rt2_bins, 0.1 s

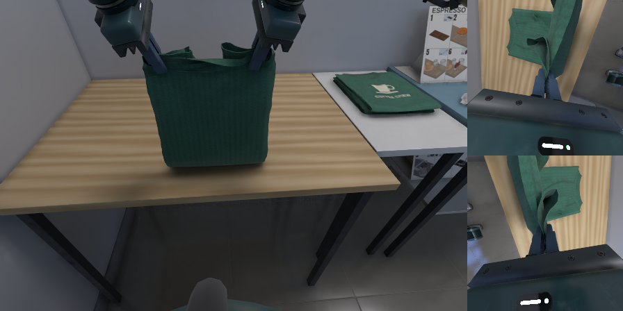R 565 -89 299, 39 21 -90, 91 2 40, 6. L 565 93 298, 38 -23 -90, -92 1 -39, 5. Base. Head -5 42. Camera 113 -8 462, 74 -7 -67, -9 -100 0

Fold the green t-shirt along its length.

0 137 128 130 128 126 128 244 137 128 130 129 126 128 250 128 128 128 128 128
